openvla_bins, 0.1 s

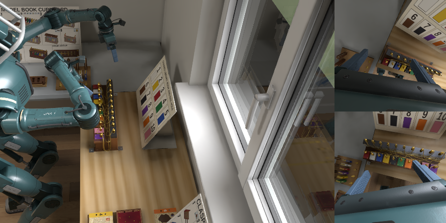R -370 -118 1689, 39 41 83, 55 62 -56, 110. L -266 -282 1847, 11 74 67, 37 59 -72, 110. Base. Camera 1349, 8 -72 -69

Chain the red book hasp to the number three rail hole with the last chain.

129 132 119 126 126 129 255 128 122 128 135 142 130 255 128 128 128
